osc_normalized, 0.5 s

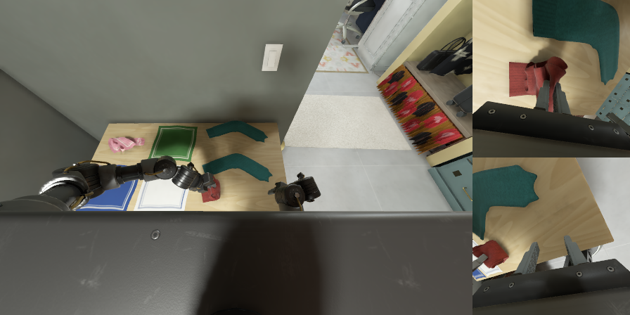R 310 -187 862, 13 32 -94, -34 -87 -35, 50. L 361 120 847, 13 -38 -91, 22 -89 40, 9. Base. Head 0 62. Camera 114 0 1612, 47 0 -88, 0 -100 0

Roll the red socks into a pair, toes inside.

[0.000, 0.000, 0.000, 0.000, 0.000, 0.000, 0.09, -0.082, 0.220, -0.125, -0.433, -0.108, 0.166, 0.90, 0.000, 0.000, 0.000, 0.000, 0.000]
